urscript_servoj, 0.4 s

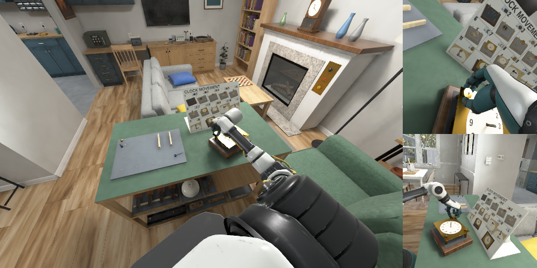R joints 8 41 96 32 -66 16, 484 -469 99, 0 0 -100, 98 -19 0, 17, tips 15 29 124, 24 61 125, 6 62 125, -10 40 59, -21 39 54. Torso joints 444. Base. Head -35 46. Camera 57 -53 698, 57 -40 -72, -58 -81 0
servoj([0.1393, 0.7186, 1.6709, 0.5587, -1.1591, 0.2795])
rq_move(210)
set_thumb([0.015, 0.029, 0.124])
set_index([0.024, 0.061, 0.125])
set_middle([0.006, 0.062, 0.125])
set_ring([-0.010, 0.040, 0.059])
set_little([-0.021, 0.039, 0.054])
set_torso([0.444])
set_base([0.000, 0.000, 0.0000])
set_head([-0.6189, 0.8001])

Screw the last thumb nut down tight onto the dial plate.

servoj([0.3158, 0.4092, 1.5350, -0.1546, -1.5166, 1.0058])
rq_move(249)
set_thumb([0.017, 0.042, 0.120])
set_index([0.022, 0.052, 0.123])
set_middle([0.006, 0.055, 0.122])
set_ring([-0.010, 0.042, 0.057])
set_little([-0.021, 0.041, 0.052])
set_base([0.000, 0.000, 0.0001])
